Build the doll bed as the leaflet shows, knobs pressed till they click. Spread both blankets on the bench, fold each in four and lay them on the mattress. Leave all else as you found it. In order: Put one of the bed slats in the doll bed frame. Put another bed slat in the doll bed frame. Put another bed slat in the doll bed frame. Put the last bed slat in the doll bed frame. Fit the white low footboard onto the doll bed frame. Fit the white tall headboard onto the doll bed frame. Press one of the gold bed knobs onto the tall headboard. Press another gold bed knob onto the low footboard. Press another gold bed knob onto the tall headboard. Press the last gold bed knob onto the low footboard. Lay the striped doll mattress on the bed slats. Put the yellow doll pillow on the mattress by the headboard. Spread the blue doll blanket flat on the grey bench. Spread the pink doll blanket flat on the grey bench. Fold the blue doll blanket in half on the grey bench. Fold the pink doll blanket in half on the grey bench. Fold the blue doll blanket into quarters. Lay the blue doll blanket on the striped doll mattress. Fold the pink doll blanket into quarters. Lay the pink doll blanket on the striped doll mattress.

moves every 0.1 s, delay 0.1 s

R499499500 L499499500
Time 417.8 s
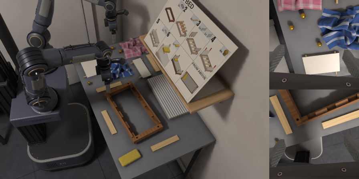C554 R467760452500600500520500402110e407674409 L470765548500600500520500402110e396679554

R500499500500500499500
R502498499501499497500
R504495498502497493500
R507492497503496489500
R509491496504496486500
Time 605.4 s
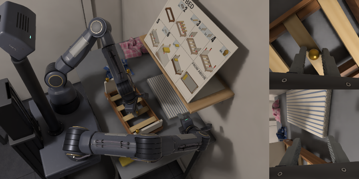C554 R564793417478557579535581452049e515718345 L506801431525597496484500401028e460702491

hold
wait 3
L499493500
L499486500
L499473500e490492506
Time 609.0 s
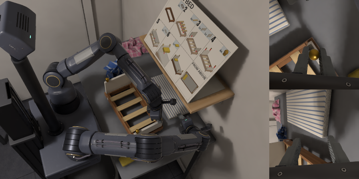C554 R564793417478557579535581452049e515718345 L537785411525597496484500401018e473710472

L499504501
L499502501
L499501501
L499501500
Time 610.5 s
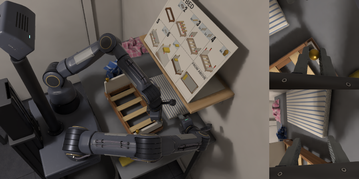C554 R564793417478557579535581452049e515718345 L537786411526596496484500401018e473711472

hold
L499511501
L499512501
Le504509502
hold
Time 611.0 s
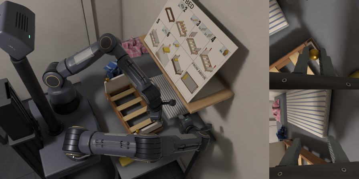C554 R564793417478557579535581452049e516718345 L537786411526596496484500401018e473711471

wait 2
L498511502
L498510502
L498508502
L498506502
L498504502
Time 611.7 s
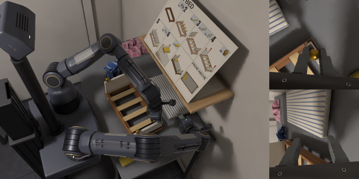C554 R564793417478557579535581452049e515718345 L537786411526596496484500401018e473711472

L498501502
L498499502
L499497501
L499496501
L499496501500500500500
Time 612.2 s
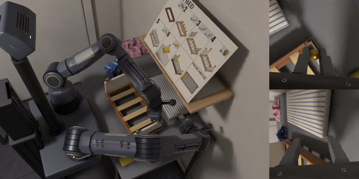C554 R564793417478557579535581452049e515718345 L537786411525597496484500401018e473711472

hold
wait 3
L499500501
L499501501
L499502501
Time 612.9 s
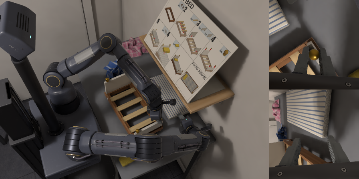C554 R564793417478557579535581452049e515718345 L537786411525597496484500401018e473711472

L498503501
L498503500
L499504501
L499505500
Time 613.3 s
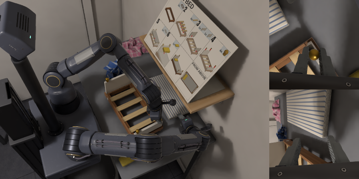C554 R564793417478557579535581452049e515718345 L537786411526597496484500401018e473711472

L499506501
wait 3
L499504501
L499503501
L499501501
L498500501
hold
L499499501
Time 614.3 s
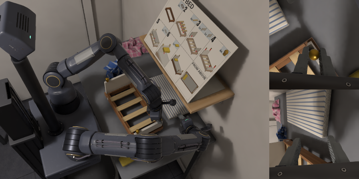C554 R564793417478557579535581452049e515718345 L537786411526597496484500401018e473711472

hold
hold
L499499500500500500517
hold
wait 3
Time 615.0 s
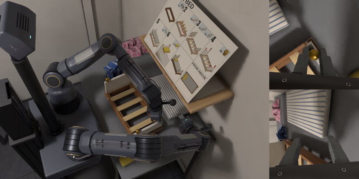C554 R564793417478557579535581452049e515718345 L537786411525597496485500401033e473711472

hold
hold
hold
L498498501
L497493501
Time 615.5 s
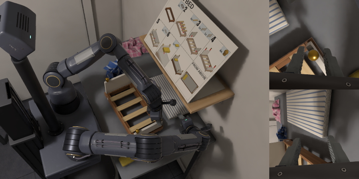C554 R564793417478557579535581452049e515718345 L537786411525597496484500401035e473711472

L495486502
L490476506500499500500
L484470512500497500504
L477471521500494500500e481480520
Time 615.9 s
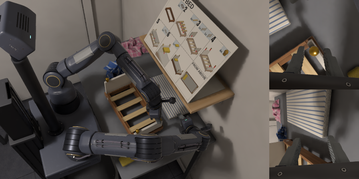C554 R564793417478557579535581452049e515718345 L535781412525597496485500401035e471708473

L473478529500492500507e478480526
L470483536500491500500e473479529
L468485538500490500510e469478528
L467487538500490500500e467480526
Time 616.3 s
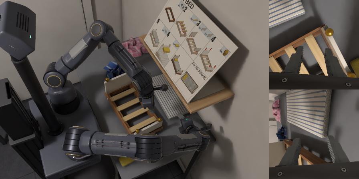C554 R564793417478557579535581452049e515718345 L523771424526596499497500400045e457696486

L467487538500490501503e464481524
L468487539500490501500e462482522
L468487540500490501500e458483521
L471489540499491500500e457485520
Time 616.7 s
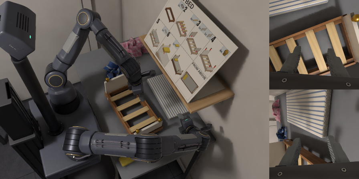C554 R564793417478557579535581452049e515718345 L510765440526597503511500401048e441688495

L474492542497492500500
L479495544494494500500
L483497545492496499500
L485499547491497499500
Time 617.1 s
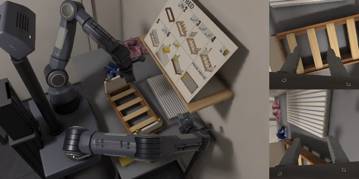C554 R564793417478557579535581452049e515718345 L500763457526597499521494403048e421684502

L485499547491497499500
L486499547491496499500e462500509
L486499547491496499500e466501507
L486500548491497499500e471502506
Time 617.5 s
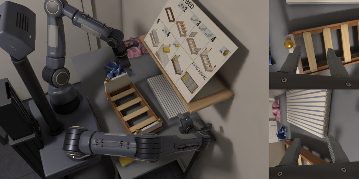C554 R564793417478557579535581452049e515718345 L495762476528595488526481405048e405683505

L487500547490497498500e476503506
L492503543489498498500e485510513
L499507538488499498500e494518523
L509514530487501497500e504529535
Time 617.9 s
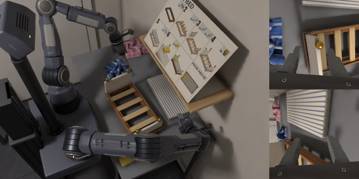C554 R564793417478557579535581452049e515718345 L491763493531592477528468410048e398684508

L518519524485502495500
L523522519484502495500
L525522518484503495500
L525522517484503494500
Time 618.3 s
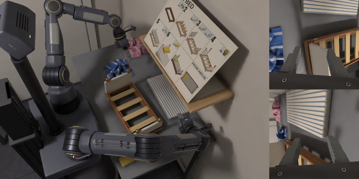C554 R564793417478557579535581452049e515718345 L498771505536582455523446419048e403704527

L526523516484503494500
L529524512486503495500
L533524508489502496500
L536525503491501497500
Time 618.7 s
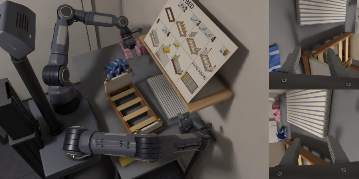C554 R564793417478557579535580452049e515718345 L510781511539567437514428432048e414725537

L538526500493501497500e538542503
L539526498495501497500e540542499
L537524498496501497500
L527517498497500498500
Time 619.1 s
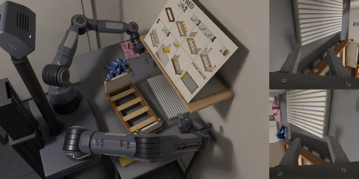C554 R564793417478557579535580452049e515718345 L524791511540560430511422439048e425738538

L518511498498500499500
L509505499
hold
hold
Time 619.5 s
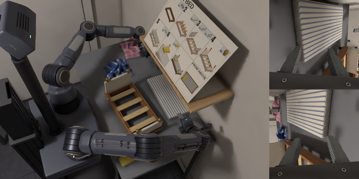C554 R564793417478557579535581452049e515718345 L533796511540557428509420441048e434746535

hold
R501501502 L501500500
R504503506 L505501500
R509506512 L510504499
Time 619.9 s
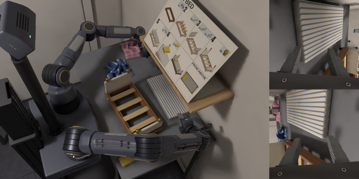C554 R564793418478557579535581452049e515718345 L533797511541557428509420441048e435746535

R512508516 L514506499
R514510519 L516507499
R516511520 L518507500
R516510520 L517507499
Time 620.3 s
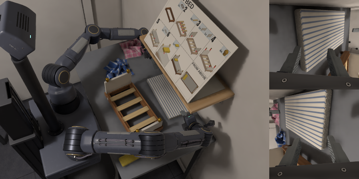C554 R571797426478557579535581452049e520726352 L540800511540557428509420441048e443750531

R515510520 L517508499
R514511520 L515509497
R513512520 L514510496
R510513518 L512510494
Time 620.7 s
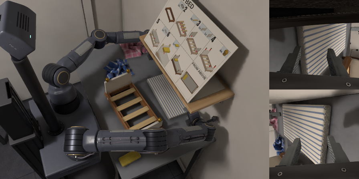C554 R577802434478557579535581452049e524735361 L547804510540557428509420441048e451754526

R506514517 L510510492
R503512513 L506508493
R500508508 L503505495
R499503504 L501502498
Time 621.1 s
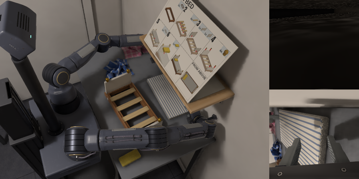C554 R579807440478557579535581452049e525742366 L551807508540557428509420441048e455757523

hold
L499499499
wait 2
L499499499
R498499500 L499499498
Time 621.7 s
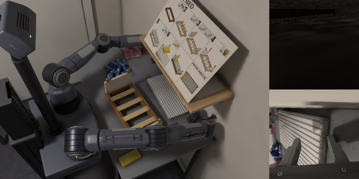C554 R579808440478557579535581452049e525742367 L551808508541557428509420441048e455757523

R498499502 L500499497
R498499503 L500499496
R497499503 L500499495
R497499503 L500499495
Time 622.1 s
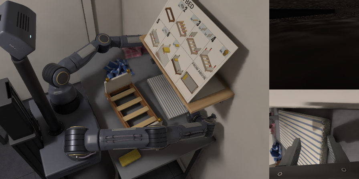C554 R579808441478557579535581452049e525742367 L551808507540557428509420441048e455757523

R498498503 L501498495
R497499504 L501498495
R497499504501500500500 L501499494
R496499505
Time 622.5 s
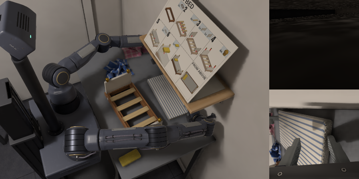C554 R579808441479557579535580452050e525741367 L552807506541558429510420441049e455757523

L500499493
hold
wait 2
R496498504 L500498494
R496497504 L500497493
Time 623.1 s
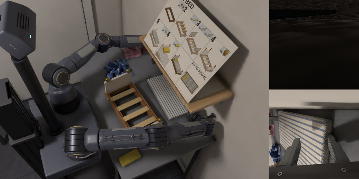C554 R579808441479558579535580451050e525741367 L552808506541558430510420440049e455756523

R495495504 L499494493498501499500
R494493504 L499492493
R494492504 L498491493
R494491504 L498491493
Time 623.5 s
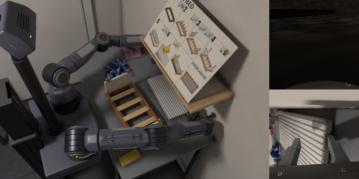C554 R578806441479558579536580451050e525739366 L551806506541558429510420440049e454755524

R494492504 L498492493
R494492504 L499492493
R495494504 L500493493
R496495504 L500495493
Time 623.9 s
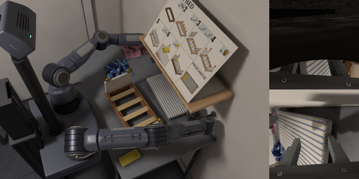C554 R577803441479558579535580451050e524736365 L550803506541558429510420440049e453753525

L500497494
hold
hold
hold
R495496504 L499495493
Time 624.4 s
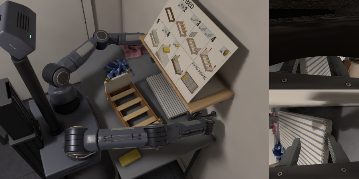C554 R577803441479558579535580451050e524736365 L550803506541558429509420440049e452753525

R495493504 L498492493
R494488504 L497487493
R493485504502498501500 L495483492498500500500
R492482503 L493480491
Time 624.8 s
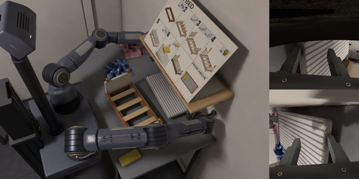C554 R576799440478558579536580452050e524733364 L549799505541558429510420441049e450750527

R491482503501498501500 L492481491499499499500
R490483503501498501500 L490484490499499499500e485493509
R488487502502497501500 L487487488498498499500e481494511
R487491501502495501500 L484492487498497499500
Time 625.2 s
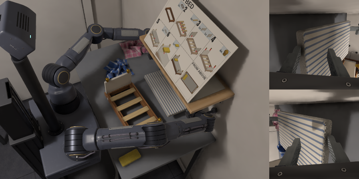C554 R574794440477558578536580452050e523729363 L546793504543558431511420440049e445745529

R486493500502495501500 L483494486498497500500
R485494500502495500500 L482495486498497500500
R484495500502495500500 L482496486498497499500
R483496499501495501500 L482496485499497499500
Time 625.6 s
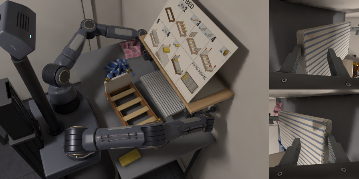C554 R570792438473558577539580454050e522726361 L538792500546558433515420442049e436740534

R482497498501496501500 L483496485499498499500
R481498497502497501500 L483496485
R480498497 L482497485498500500500
R480498496 L482498485
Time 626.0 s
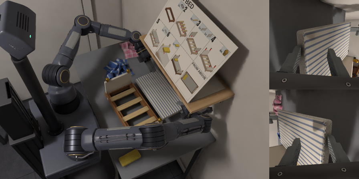C554 R564791435470558576541580456050e519722357 L530791496549558435517420442049e426735537

R481498496 L484498485498500499500
R485499498 L488498487
R489499500 L493498490
R492499503 L497498493
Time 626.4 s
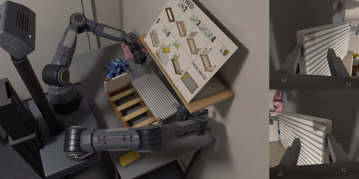C554 R559791432470558576541580456050e518718354 L525791493549558435517420442049e421733538

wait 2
L501498494
hold
R494499503 L499498493
R492499502 L497498492
